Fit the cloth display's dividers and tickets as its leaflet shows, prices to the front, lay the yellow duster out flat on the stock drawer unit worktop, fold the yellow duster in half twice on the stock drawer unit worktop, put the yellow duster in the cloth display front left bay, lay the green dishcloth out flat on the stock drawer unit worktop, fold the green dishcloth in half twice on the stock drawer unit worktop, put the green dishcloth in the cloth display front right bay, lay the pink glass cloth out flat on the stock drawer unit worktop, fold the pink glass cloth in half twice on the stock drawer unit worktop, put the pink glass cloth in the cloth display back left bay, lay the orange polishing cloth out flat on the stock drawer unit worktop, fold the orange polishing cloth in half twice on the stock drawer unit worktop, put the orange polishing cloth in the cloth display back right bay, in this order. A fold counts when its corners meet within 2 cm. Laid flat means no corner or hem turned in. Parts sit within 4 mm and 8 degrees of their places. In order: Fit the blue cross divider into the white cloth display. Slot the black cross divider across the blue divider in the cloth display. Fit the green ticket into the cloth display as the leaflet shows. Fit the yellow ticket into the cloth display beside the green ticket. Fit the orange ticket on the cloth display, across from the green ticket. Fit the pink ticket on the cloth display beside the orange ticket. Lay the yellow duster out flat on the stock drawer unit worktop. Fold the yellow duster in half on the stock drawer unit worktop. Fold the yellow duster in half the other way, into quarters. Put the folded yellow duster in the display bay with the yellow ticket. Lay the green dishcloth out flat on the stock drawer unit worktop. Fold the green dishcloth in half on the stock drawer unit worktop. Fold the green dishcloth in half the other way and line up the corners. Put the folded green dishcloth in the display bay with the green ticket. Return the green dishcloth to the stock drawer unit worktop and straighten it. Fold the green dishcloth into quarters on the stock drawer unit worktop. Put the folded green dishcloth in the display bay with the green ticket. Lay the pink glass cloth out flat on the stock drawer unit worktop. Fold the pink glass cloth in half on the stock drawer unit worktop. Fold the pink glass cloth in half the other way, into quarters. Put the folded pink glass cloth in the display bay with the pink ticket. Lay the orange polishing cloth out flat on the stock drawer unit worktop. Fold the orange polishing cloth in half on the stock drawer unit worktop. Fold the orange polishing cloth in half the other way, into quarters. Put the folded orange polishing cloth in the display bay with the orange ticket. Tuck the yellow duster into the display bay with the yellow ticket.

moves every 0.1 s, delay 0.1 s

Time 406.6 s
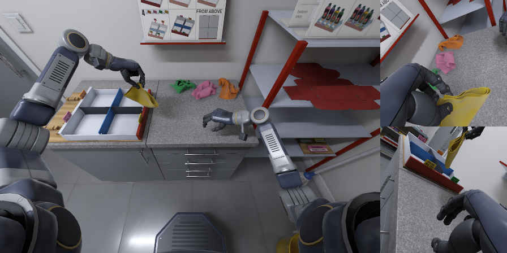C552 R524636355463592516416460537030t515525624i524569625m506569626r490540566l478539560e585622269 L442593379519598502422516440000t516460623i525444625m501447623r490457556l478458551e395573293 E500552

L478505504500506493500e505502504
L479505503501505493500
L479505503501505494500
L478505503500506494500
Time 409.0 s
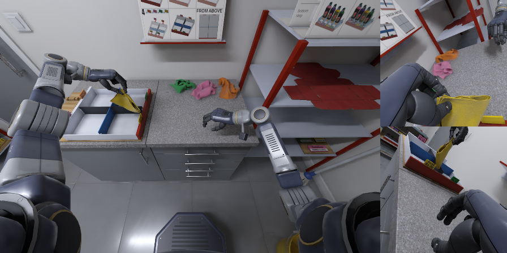C552 R524636355464592516416460537030t515525624i524569625m506569626r490540566l478539560e585622269 L420605382541591499418536455000t515458623i519443625m501448623r490457556l478458551e407568304 E500552

hold
hold
hold
hold
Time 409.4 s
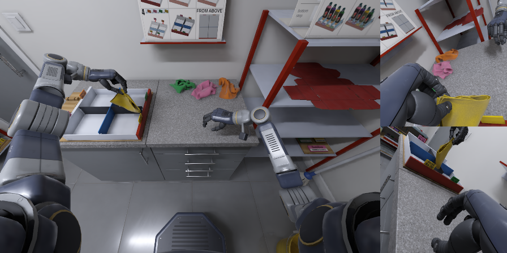C552 R524636355464592516416460537030t515525624i524569625m506569626r490540566l478539560e585622269 L420605382541591499418536455000t515458623i519443625m501448623r490457556l478458551e407568304 E500552

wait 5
L501503497501499500500
L501508497501498500500
L500514497501497500500
L500517497502497500500
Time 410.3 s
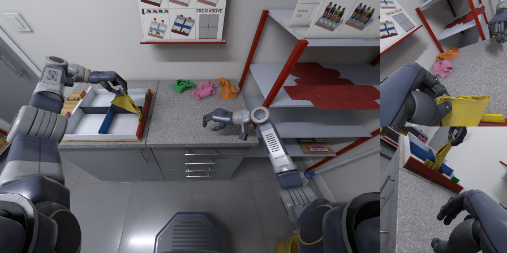C552 R524636355463592516416460537030t515525624i524569625m506569626r490540566l478539560e585622269 L420607382540591501419536453000t515458623i519443625m501448623r490457556l478458551e405571302 E500552

L501518497502497500500
L500517497502497500500
L497516495503498500500
L493516493503499501500e496506494
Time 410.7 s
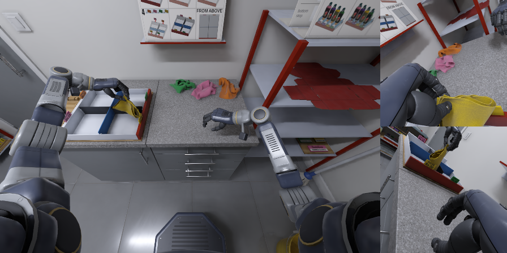C552 R524636355464592516416460537030t515525624i524569625m506569626r490540566l478539560e585622269 L419616381540591506421538451000t515458623i519443625m501448623r490457556l478458551e401580296 E500552

L492516492503501501500e498503496
L491515492503501501500
L492515492503501501500
L492514491503501501500
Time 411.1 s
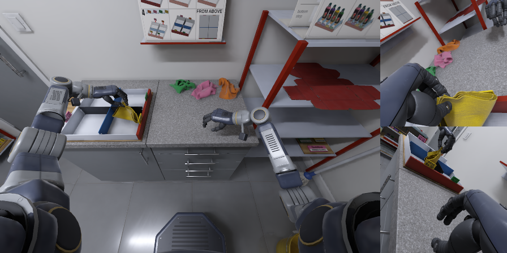C552 R524636355464592516416460537030t515525624i524569625m506569626r490540566l478539560e585622269 L415624379539592509420539454000t515458623i519443625m501448623r490457556l478458551e400583294 E500552

L491514489502501501500
L492512489502501501500
L494510491502500501500
L496506494502500501500
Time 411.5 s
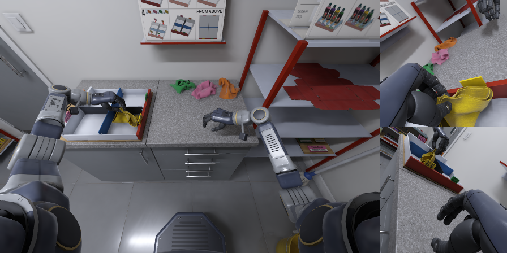C552 R524636355464592516416460537030t515525624i524569625m506569626r490540566l478539560e585622269 L412630375538592512419539456000t516458623i519443625m501448623r490457556l478458551e398587291 E500552

L499503496
L500500498
hold
hold
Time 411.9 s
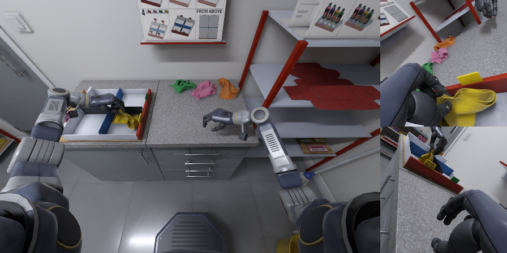C552 R524636355464592516416460537030t515525624i524569625m506569626r490540566l478539560e585622269 L411631375537592513419539456000t516458623i519443625m501448623r490457556l478458551e398587290 E500552

hold
hold
hold
L502498498
hold
L501499498
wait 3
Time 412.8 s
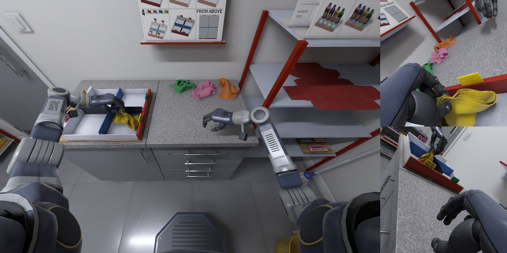C552 R524636355464592516416460537030t515525624i524569625m506569626r490540566l478539560e585622269 L411631374537592513419539456000t516458623i519443625m501448623r490457556l478458551e398588290 E500552

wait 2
L500499498
L499500496500500501500
L497501493501501502500
L495503490502502502500
L494503489502502502500
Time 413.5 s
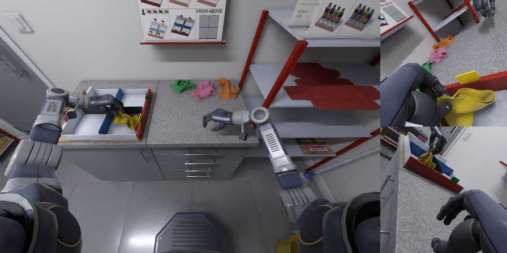C552 R524636355464592516416460537030t515525624i524569625m506569626r490540566l478539560e585622269 L409632372536592513418538458000t516458623i519443625m501448623r490457556l478458551e397589288 E500552

L493504488502502502500
L493504488502502503500
L494505489501501503500
L495507490501501503500
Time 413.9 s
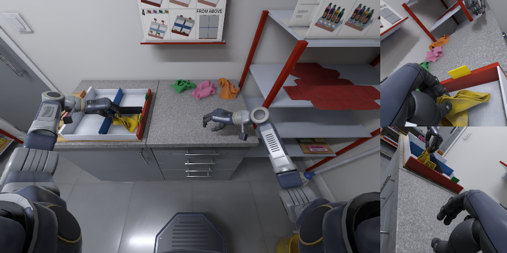C552 R524636355464592516416460537030t515525624i524569625m506569626r490540566l478539560e585622269 L406634368533593515415536461000t516458623i519443625m501448623r490457556l478458551e395590284 E500552

L496509490501500503500
L496509491501499504500
L496509491501499504500
L497509491501500503500
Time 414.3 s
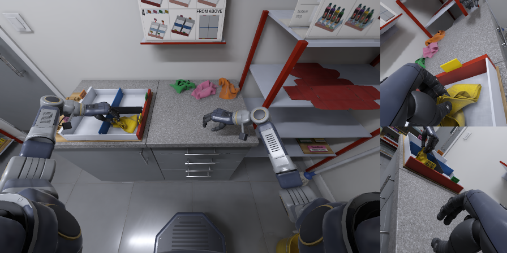C552 R524636355464592516416460537030t515525624i524569625m506569626r490540566l478539560e585622269 L404639364527595516414532461000t516458623i519443625m501448623r490457556l478458551e393594278 E500552

L497510492500499503500e497502493
L498511493499499503500
L498511493498499503500
L499511494498499503500
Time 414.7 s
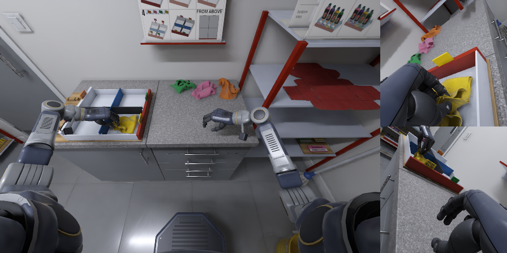C552 R524636355464592516416460537030t515525624i524569625m506569626r490540566l478539560e585622269 L402644362523596515413527459000t516458623i519443625m501448623r490457556l478458551e392596275 E500552

L499509495498500503500
L500506497499500502500
L501503498
hold
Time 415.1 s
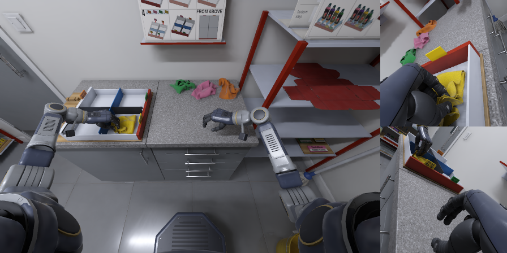C552 R524636355464592516416460537030t515525624i524569625m506569626r490540566l478539560e585622269 L402647360520597514412524459000t516458623i519443625m501448623r490457556l478458551e393597275 E500552

hold
hold
L502494500499499500500
L503488501499498500500
L504483502499497501500
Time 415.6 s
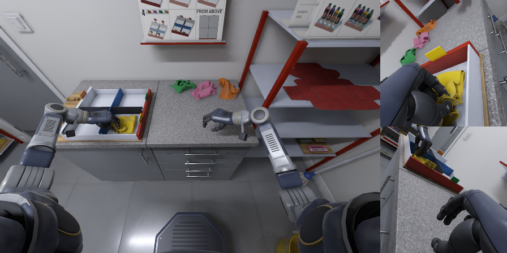C552 R524636355464592516416460537030t515525624i524569625m506569626r490540566l478539560e585622269 L402646361520597513413524458000t516458623i519443625m501448623r490457556l478458551e392597274 E500552

L505481503498496501500
L506479504498496501500
L506478504498496501500
L506479505497495500500e495491502
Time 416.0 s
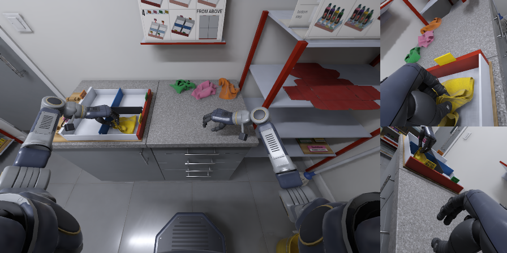C552 R524636355464592516416460537030t515525624i524569625m506569626r490540566l478539560e585622269 L404638363518598512415521452000t516458623i519443625m501448623r490457556l478458551e391595274 E500552

L506479505496493500500e495490502
L506479506496491500500
L507479506496490500500
L507479505496490500500
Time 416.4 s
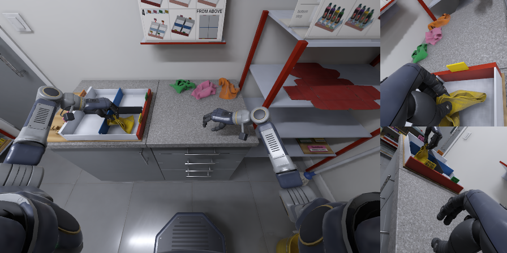C552 R524636355464592516416460537030t515525624i524569625m506569626r490540566l478539560e585622269 L406629365517598508421518441000t516458623i519443625m501448623r490457556l478458551e389591274 E500552

L506480505496489501500
L506482503496489500500
L505483502496489500500
L503485500496488500500
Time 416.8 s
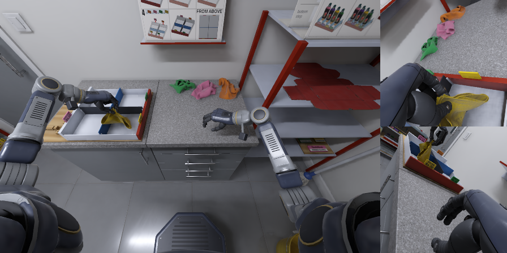C552 R524636355464592516416460537030t515525624i524569625m506569626r490540566l478539560e585622269 L408621367516599504432514428000t516458623i519443625m501448623r490457556l478458551e387588274 E500552

L502488499496488499500e495492496
L502489498496488499500
L502488498496488500500
L503488499496488500500
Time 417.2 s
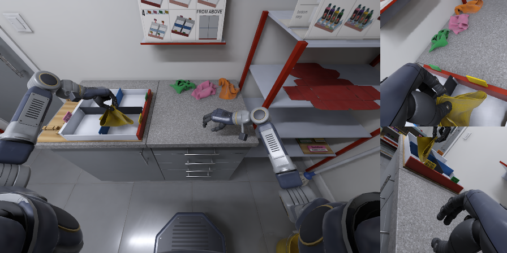C552 R524637355464592516416460537030t515525624i524569625m506569626r490540566l478539560e585622269 L409616367516599500446509416000t516458623i519443625m501448623r490457556l478458551e385586272 E500552

L503488499497488500500
L503488499497488499500
L503488498496488499500
L504492496496488500500
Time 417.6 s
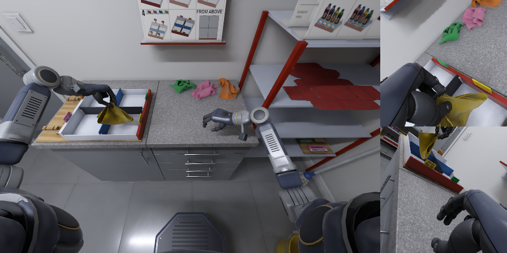C552 R524637355464592516416460537030t515525624i524569625m506569626r490540566l478539560e585622269 L410611367517598498463505407000t516458623i519443625m501448623r490457556l478458551e383583271 E500552

L506495495497487500500
L506496494497487499500e496495496
L506497494497488499500e496493497
L506497494497488500500
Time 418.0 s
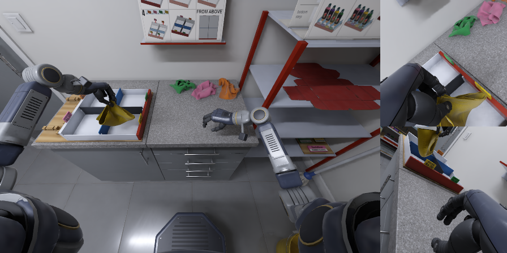C552 R524636355464592516416460537030t515525624i524569625m506569626r490540566l478539560e585622269 L412609366519598496481500402000t516458623i519443625m501448623r490457556l478458551e382581269 E500552

L506497494497487500500
L506496494497487499500
L507496494497488499500
L508497494496488500500
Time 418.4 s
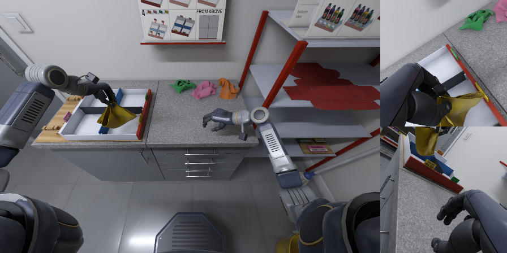C552 R524636355464592516416460537030t515525624i524569625m506569626r490540566l478539560e585622269 L415607363521598496500496400000t516458623i519442625m501448623r490457556l478458551e381579268 E500552

L509499493496488500500
L510501491496488499500
L511501490495489499500
L509501492496491500500e500494504
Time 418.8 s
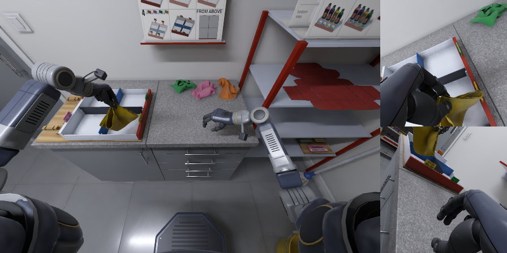C552 R524636355464592516416460537030t515525624i524569625m506569626r490540566l478539560e585622269 L418608360522597494519489402000t516458623i519442625m501448623r490457556l478458551e381578269 E500552

L507501495498494500500e500495503
L504500497499497500500
hold
hold
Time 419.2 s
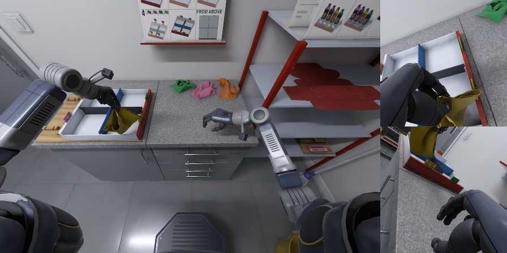C552 R524637355464592516416460537030t515525624i524569625m506569626r490540566l478539560e585622269 L421608359523597492526486404000t516458623i519442625m501448623r490457556l478458551e381577270 E500552

hold
hold
hold
hold
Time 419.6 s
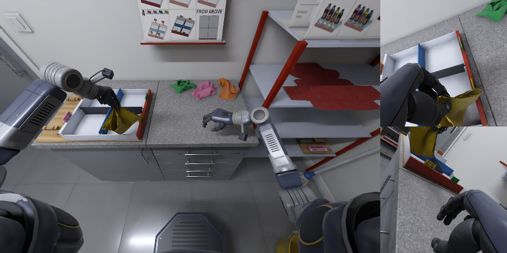C552 R524637355464592516416460537030t515525624i524569625m506569626r490540566l478539560e585622269 L421608359523597492526486404000t516458623i519442625m501448623r490457556l478458551e381577270 E500552

hold
hold
hold
hold
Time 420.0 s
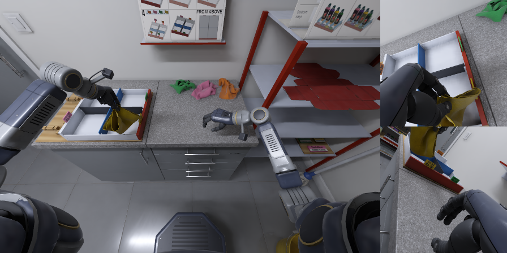C552 R524637355464592516416460537030t515525624i524569625m506569626r490540566l478539560e585622269 L421608359523597492526486404000t516458623i519442625m501448623r490457556l478458551e381577270 E500552

hold
hold
hold
hold
